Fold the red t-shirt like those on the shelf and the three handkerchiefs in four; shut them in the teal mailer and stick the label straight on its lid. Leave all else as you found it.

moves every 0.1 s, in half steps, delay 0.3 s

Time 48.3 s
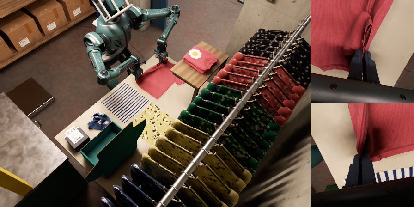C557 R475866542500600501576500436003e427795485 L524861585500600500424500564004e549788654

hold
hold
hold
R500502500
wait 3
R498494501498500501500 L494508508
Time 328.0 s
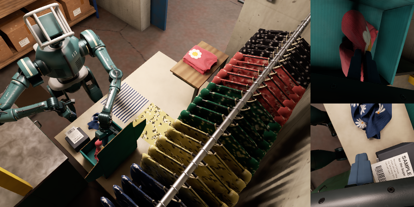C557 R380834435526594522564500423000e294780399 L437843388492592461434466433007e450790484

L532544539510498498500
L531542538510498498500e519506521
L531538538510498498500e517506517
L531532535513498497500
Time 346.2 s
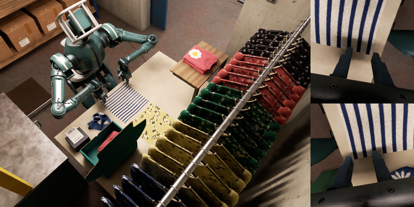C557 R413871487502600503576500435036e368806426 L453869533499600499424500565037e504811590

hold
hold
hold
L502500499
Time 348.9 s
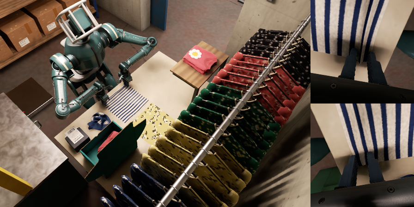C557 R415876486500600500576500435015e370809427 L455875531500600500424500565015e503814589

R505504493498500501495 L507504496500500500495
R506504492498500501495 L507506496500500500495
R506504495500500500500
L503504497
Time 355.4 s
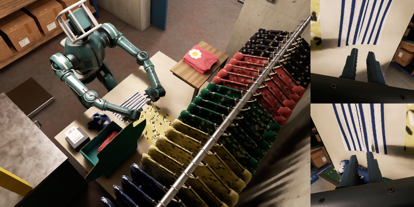C557 R455863451453578540560562449018e411806451 L495861496453578540440438551018e489806541

R488510510484500482500e438488437 L488512508484498482500
R485508516480500477500e432480437 L482512513482500479500
R486508517480500477500 L481510511482500479500
R487510516483500478500 L482510510482500479500
R486510515483500478500 L482510510479500479500
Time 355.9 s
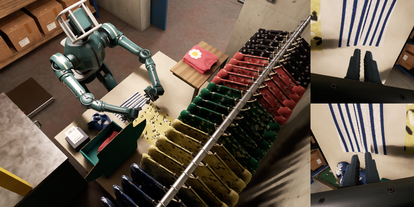C557 R454864453460585534565552445003e401803441 L493863498460585534435448555000e496806553

R485512516480500477500 L482512510479500479500
R486514515480500477500 L482516510482500479500
R488520513482500479500 L484522509482500479500
R488526513482500479500 L485526510482500479500
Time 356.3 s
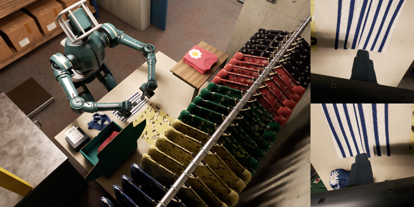C557 R450866456476595521572532439000e390802433 L490865500476595520427468561000e501806565

R486528515483500478500 L485528510482500479500
R488526513483502478500 L487526509483500480500
R492518509488500486500 L491516505488500486500
hold
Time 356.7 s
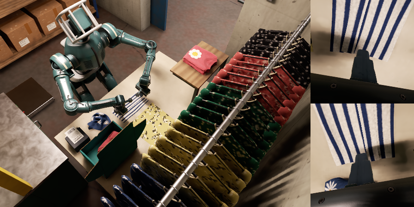C557 R448871459492599506576510436000e382803430 L486870502492599506424490564000e503807573

R500500500500500500500
hold
hold
hold
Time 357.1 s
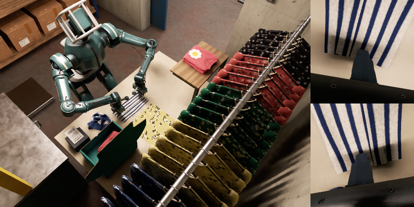C557 R446874461500600500576499435000e380803429 L485873503500600499423501564000e503808576

hold
R501502502 L498500501501502502500
L498502501
L500502500502502499500
R500502500 L500502500
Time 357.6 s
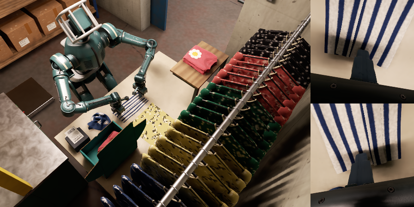C557 R446874461500600500576500435000e380803429 L484873503500600500424500565000e503808576

R500504500 L500502500500500500500
L500504500
R500502500 L500504500
R500502500
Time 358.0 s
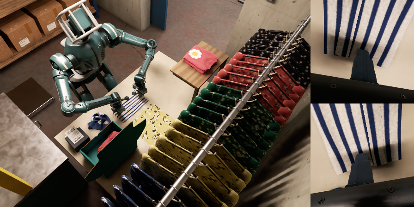C557 R446875461500600500576500435000e380804429 L484873503500600500424500565000e503808575

R500504500 L500502500
R500504500 L500504500
R500504500501500502500
L500502500
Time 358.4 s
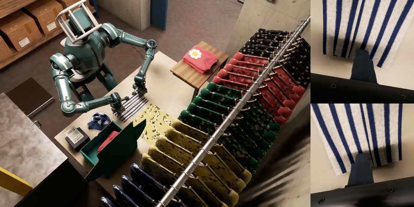C557 R446875461500600500576500435000e380804429 L484874503500600500424500565000e503808575

R500502500 L500502500
L500502500
L500502500
hold
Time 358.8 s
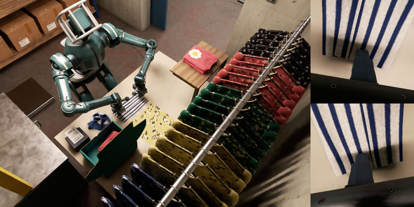C557 R446876461500600500576500435000e380804430 L484875503500600500424500565000e503809575

hold
hold
R500502500
hold
R500504500
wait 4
R498500501 L500500500
R497500503 L502498499
R502500496 L506498495
R509500492 L512498490
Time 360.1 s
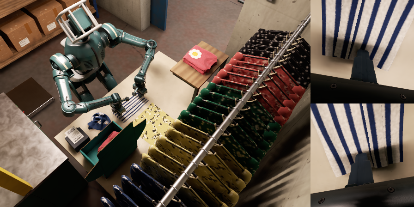C557 R446876461500600500576500435000e381805430 L484875503500600500424500565000e503809575

R514500488 L514500488
R514500488 L514500488
R514500488 L514500488
R515500490 L515500487
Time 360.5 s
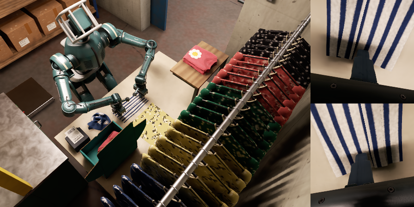C557 R448876460500600500576500435000e381805430 L486874501500600500424500565000e503809574

R515498490 L515500487
R514498488 L514498488
R515498487499500498500 L514498488
R514498488 L514498488
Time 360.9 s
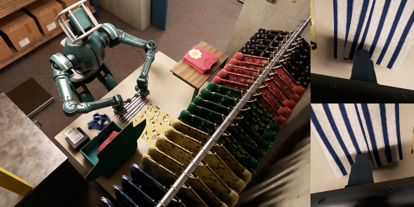C557 R451876457500600500576501435000e383805431 L490875499500600500424499565000e502809572

R515498487 L515498487
R516498488 L515498487
R516498488 L515498487
R515498487 L515498487
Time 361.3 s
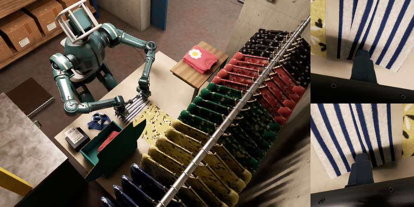C557 R454876454500600500576500435000e384805431 L493874496500600500424500565000e502809570

R517498486 L517498486
R517498486 L517498486
R517494486 L518494487
R515490487 L516492488
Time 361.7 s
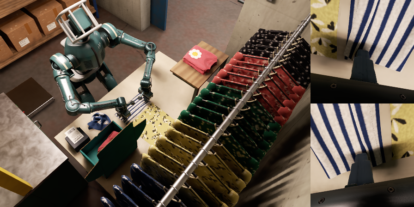C557 R457875452500600500576500435000e387805432 L496874493500600500424500565000e501808567

R509492492 L509494492
hold
hold
hold
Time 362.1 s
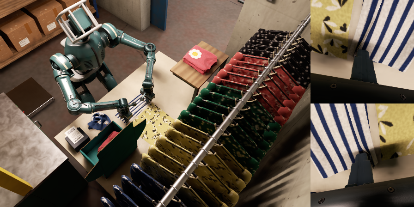C557 R460874449500600500576500435000e389804433 L499872491500600500424500565000e501808565

R499500496492500491500 L502500499491498489500
R496502493483500480500e471492485 L502502499482498479500
R496502495479500476500e471490485 L498504501478500474500
R499504498480500477500 L498506501480500477500
R500506500488500486500 L500506500488500486500
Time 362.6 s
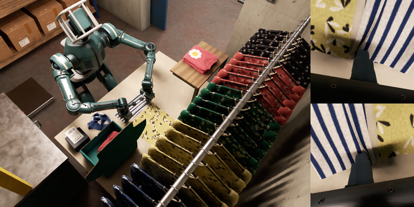C557 R460874448507600493576490435000e386803432 L499872490508599494424510564000e502808568

R498506501 L500504500
L500502500
hold
hold
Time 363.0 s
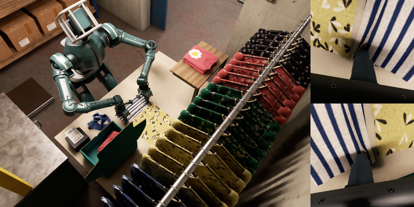C557 R460875448518597484574476437000e382803430 L499873490519597484426525563000e503808573

hold
R502500499 L500502500
R502502499500500497500 L500504500
L500506500
R500504500
R502504499 L500504500
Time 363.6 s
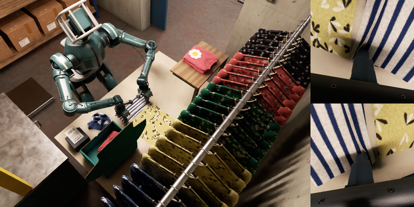C557 R460875448519597484574476437000e382803430 L499874490519597484426524563000e502809572

R502504499
R500504500
R502504499500500500513 L502504499500500500513
R505502496 L505502496
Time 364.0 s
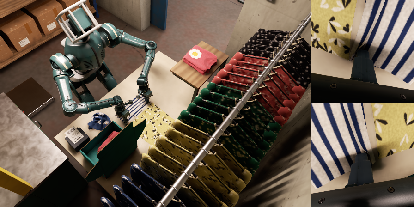C557 R460876448519597484574475437000e382804430 L499874490519597484426524563000e502809572

R509500492500500500519 L509500492500500500519
R508502493 L508502493
R505504496501500502509 L506504495501500502509
R505502496 L506502495
R505502496501500502506 L505502496500500500506
